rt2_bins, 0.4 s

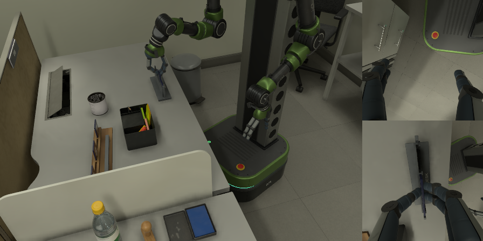R 419 -206 848, -7 2 -100, -92 38 7, 0, tips 0 -9 145, 12 8 146, -12 8 146. L 167 221 606, 17 0 -98, -98 0 -17, 126, tips 0 75 145, 12 -74 147, -12 -74 147. Base. Camera 1100 908 1649, -44 -62 -65, -79 61 -5

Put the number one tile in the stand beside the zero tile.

0 129 128 120 128 128 128 255 128 128 128 128 128 128 128 128 128 128 128 128 128 128 128 0 128 128 128 128 128 128 128 128 128 128 128 128
